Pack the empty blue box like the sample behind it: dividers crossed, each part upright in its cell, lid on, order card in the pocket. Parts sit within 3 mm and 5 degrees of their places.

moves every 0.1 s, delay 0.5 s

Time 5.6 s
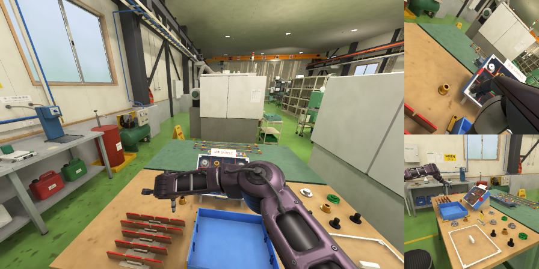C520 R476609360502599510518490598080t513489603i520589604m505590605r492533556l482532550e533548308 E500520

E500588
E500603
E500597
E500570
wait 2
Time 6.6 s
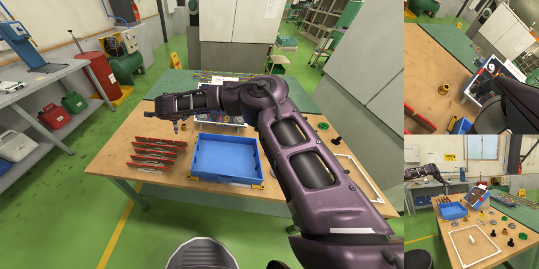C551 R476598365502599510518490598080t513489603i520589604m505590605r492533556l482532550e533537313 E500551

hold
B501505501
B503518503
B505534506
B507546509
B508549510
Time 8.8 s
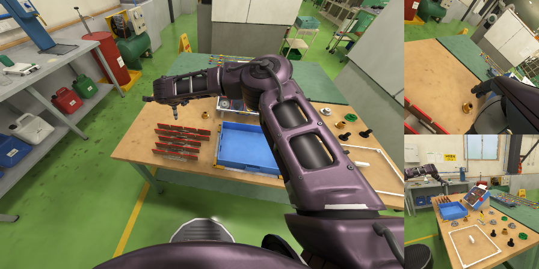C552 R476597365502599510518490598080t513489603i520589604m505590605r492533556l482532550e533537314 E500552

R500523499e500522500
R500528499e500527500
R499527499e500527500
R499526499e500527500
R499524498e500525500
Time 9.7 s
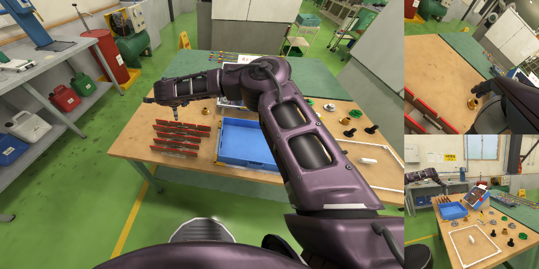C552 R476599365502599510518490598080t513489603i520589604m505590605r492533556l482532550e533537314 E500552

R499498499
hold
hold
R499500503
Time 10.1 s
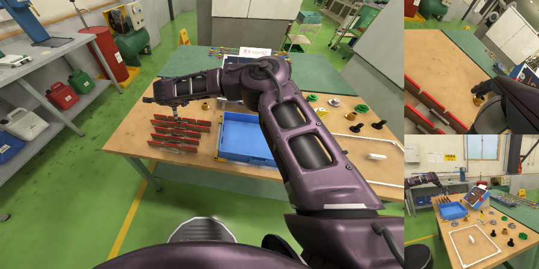C552 R476597365502599510518490598080t513489603i520589604m505590605r492533556l482532550e533536313 E500552

R498503508499500500500t500505501i500493501m500494500e499510501
R497515514497500500500t500512501i500485501m500488500e495527503
R497528518496500501500t500513501m500488500e493540503
R498535519497500501500t500512500i500489500m500488500
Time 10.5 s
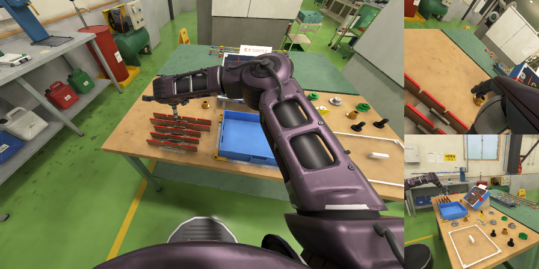C552 R476597365502599510518490598080t513489603i520589604m505590605r492533556l482532550e533536314 E500552

R498534517497500501500t500512500i500489500m500488500e488542498
R498527511t500512500i500488500m500488500e490536497
R499520506499501500500t500512500i500488500m500488500e492528496
R499511502t500511500i500488500m500488500
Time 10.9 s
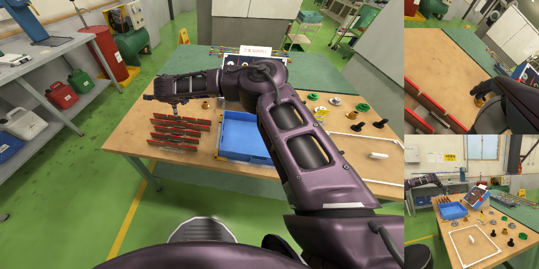C552 R476601369502600507518493598068t513498605i520577606m505581605r492533556l482532550e531545314 E500552

R500504500t500510500i500494500m500489500
Rt500508500i500495500m500494500
Rt500504500m500496500
Rt500503499i500496499m500497499
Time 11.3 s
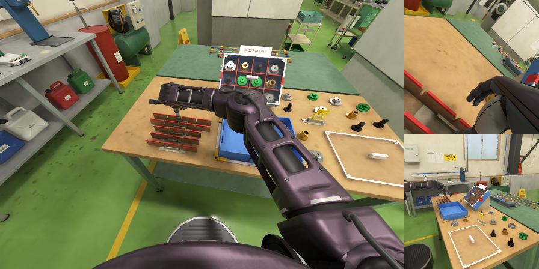C552 R475613375501600503518497598039t513513605i520564606m505566605r492533556l482532550e527559313 E500552

R499503499i500498499m500499499
R499510498t500501500i500499500
R498516498t500503500i500497500m500496500
R499517498m500496501
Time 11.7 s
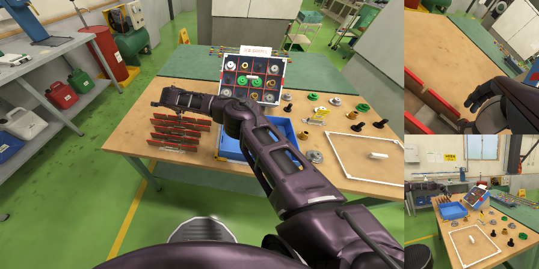C552 R475615376501600503519497598017t513524605i520554606m505554605r492533556l482532550e526560313 E500552

R499513499t500504500i500495500
R500507499t500504500i500496500m500495500
R499502499i500496500m500495500
Rt500504500i500495500m500495500
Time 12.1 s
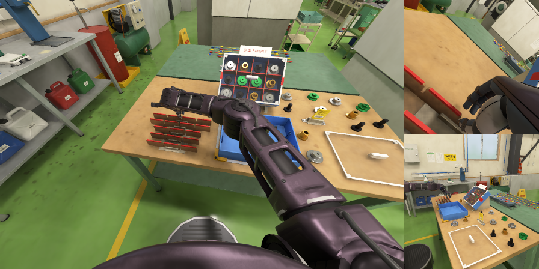C552 R475618376501600503519497598013t513526604i520552605m505552605r492533556l482532550e526562312 E500552

Rt500501500m500499499
Rt502516493i498493496m499492495r500500498l500500499
Rt504532482i496485492m499484490l500500498
Rt507540471i494480487m498480486r500500497l501500498
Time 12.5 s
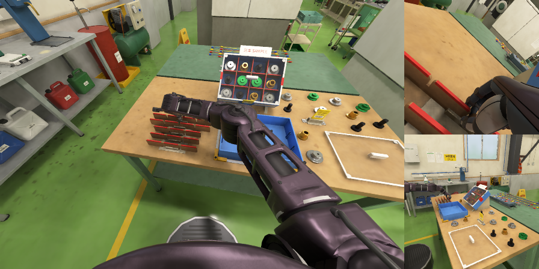C552 R475622376501600503519497598003t513531604i520546605m505547605r492533556l482532550e525564312 E500552

Rt506533479i497482490m499482489l501501498
R500497498i498481490r500500498l501501498
R500489499t505526485i497485492m499485491r500500498l500500498
R500478499r500500498l500500498
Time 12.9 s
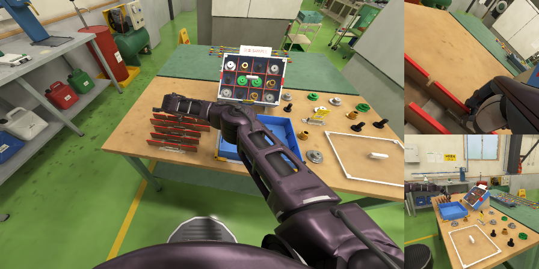C552 R475622376501600503519497598000t513533604i520544605m505545605r492533555l482533549e525564312 E500552

R505463497r500500498l500500498
R514454496r500500498
R529458494t506529483i496484492m499484490r500500498l500501498e537469508
R542469491t506532479i496482490m499482488r500501498
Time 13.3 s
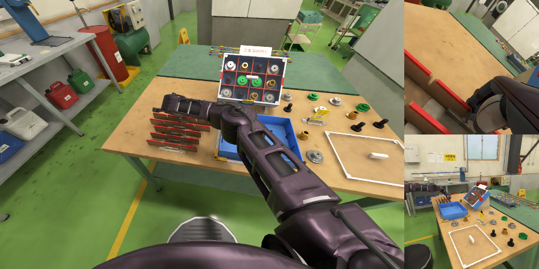C552 R475622375501600503519497598000t512535603i519545605m505545605r492533552l483533547e525564312 E500552

R551483488t507535476i495480489m499480487
R555492487t507536474i495479488m498479486l500501499
R556497487i495478487m498480486r500501499
R556498487
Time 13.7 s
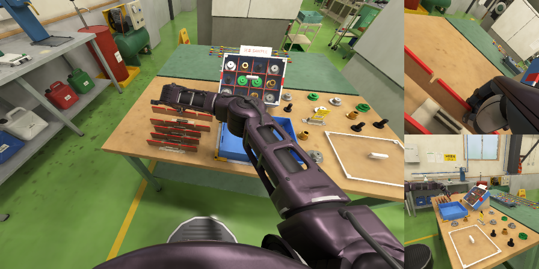C552 R478607375500600504518496598000t512535603i520545605m504545605r492533550l482533545e534555315 E500552

R557498487
R557498487
R555498487r499501499
R554498487
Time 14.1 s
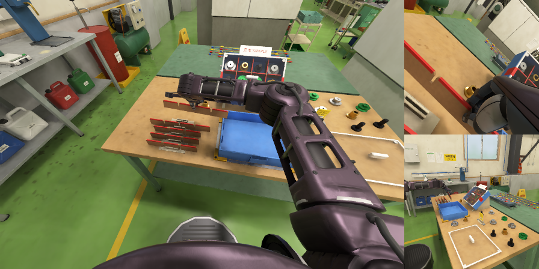C552 R498601370500600504518496598000t513535603i520545605m505544605r492534548l482535543e557550313 E500552

R555498487
R555497487
R555497487
R555498487500500500500
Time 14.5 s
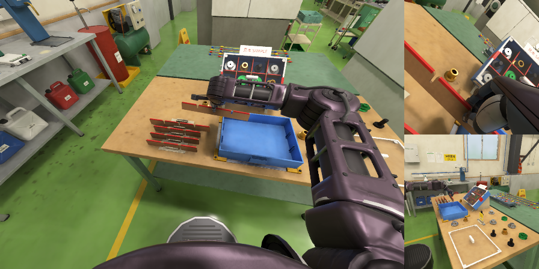C552 R521600366500600504519496598000t513535603i520545605m505544605r492535547l482535543e578551306 E500552

R551502488
R545507489
R531513492
R517515496
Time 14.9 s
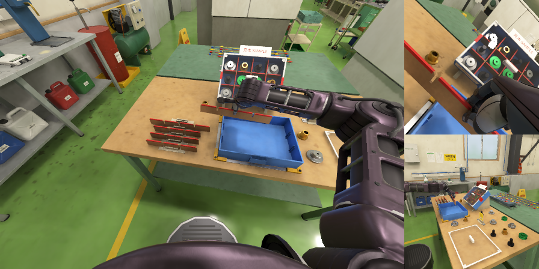C552 R543599361500600504519496598000t513535603i520545605m505544605r491536547l482535543e595551293 E500552

R506511498
R501505499
hold
hold
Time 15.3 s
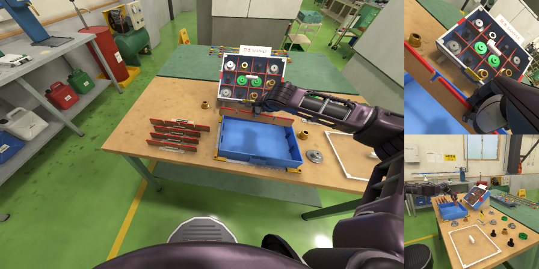C552 R563602356500600504518497598000t513535603i520545605m505544605r491536547l482535543e605552282 E500552

R499500499502498499500
R499501498505497499500
R499503497508496498500
R498504496509495498500
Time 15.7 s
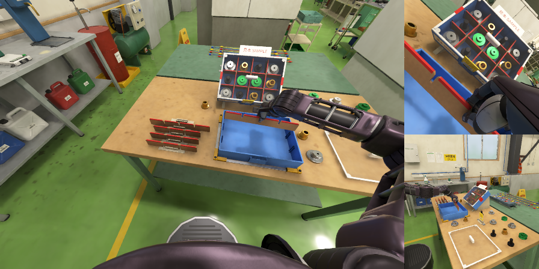C552 R565605356500600503518497598000t513535603i520545605m505544605r491536547l482535543e606553280 E500552

R498506497507496499500t507535476r500501500
R499508498
R499511499
R499512499
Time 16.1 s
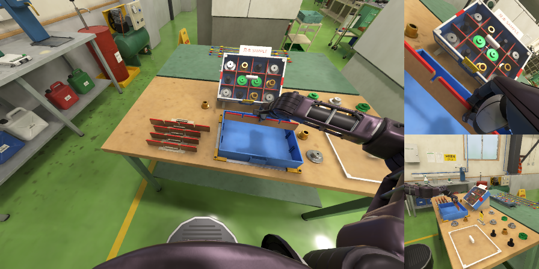C552 R565606356501600509515491598000t513535603i520545605m505544605r491536547l482535543e607554278 E500552

R499508500t505530482i495480489m498483489
Rt504525487i496483491m499485491
hold
Rt504526486m499486491
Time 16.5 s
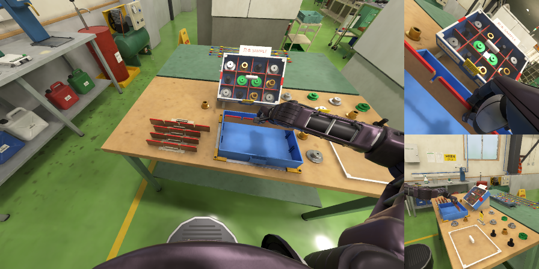C552 R565609355502599515511484598000t513535603i520545605m505544605r491536547l482535543e608556277 E500552

hold
R499500499
R499502499498499500500
R499504500497499500500
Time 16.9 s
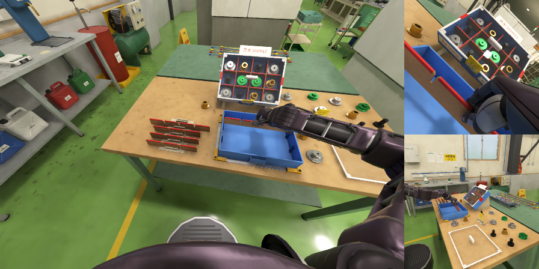C552 R565611355502599515511484598000t513534603i519545605m504543605r491536547l482535543e607557277 E500552

R499507500
R499507500
Rt505529482i496481489m499485490
Rt506533479i496479488m499483489
Rt506536475i495477486m499481487
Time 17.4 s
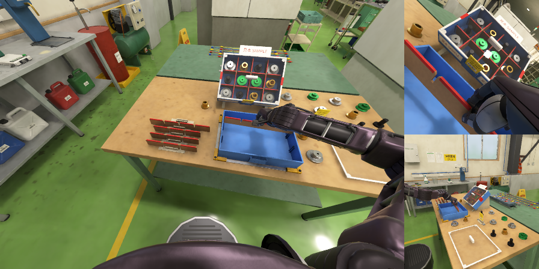C552 R565612355502599513511487599000t513534603i519545605m504543604r491536547l482535543e607557277 E500552

hold
R499505499
R499500499
R499494500
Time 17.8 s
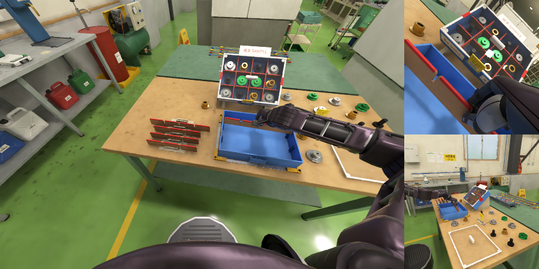C552 R565612356501599514511486599000t513535603i520545605m505543604r491536547l482535543e607558278 E500552

R499487500
R499482500
R499481499
R499484499
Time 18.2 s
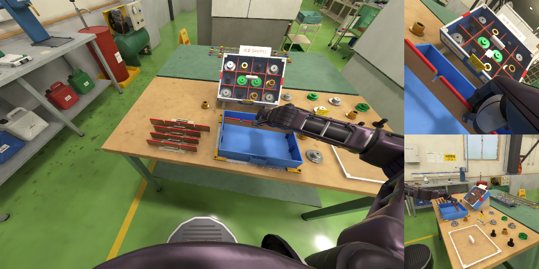C552 R565612355501599513511486599000t513535603i519545605m505543604r491536547l482535543e607558278 E500552

R499490499
hold
hold
hold
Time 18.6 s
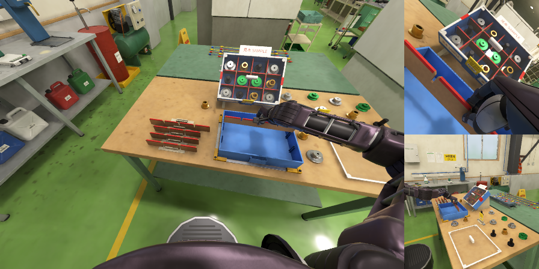C552 R565606355502599513511487599000t513535603i519545605m505543604r491536547l482535543e608556277 E500552

R499504500500498501500
R499508500500497501500
R500510500500497501500
R499510500
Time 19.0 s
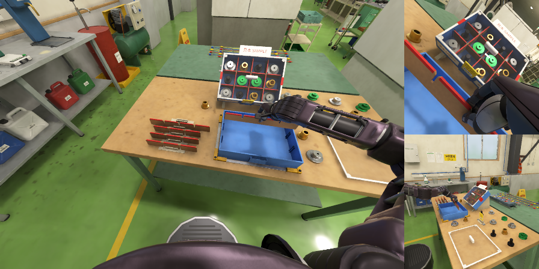C552 R565604355502599513511487599000t513535603i519545605m505543604r491536547l482535543e608555277 E500552

R499512500
R499512500
R499508499e500501500
Re500498500
hold
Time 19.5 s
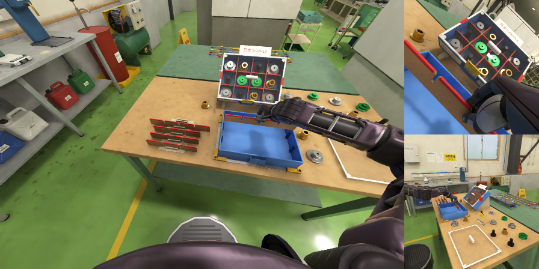C552 R565607355500599513508487599000t513535603i519545605m505543604r491536547l482535543e608556276 E500552

hold
hold
R499502500t506535476m499482488
R499505500
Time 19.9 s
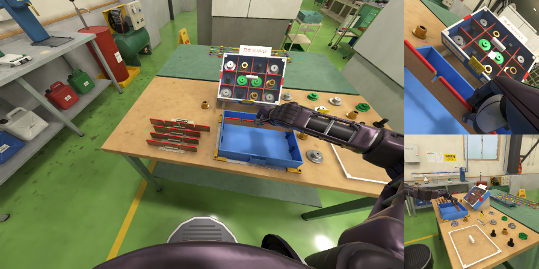C552 R565611355500599513507487599000t513535603i519545605m505543604r491536547l482535543e608557276 E500552

R499506500
R499506499
hold
hold
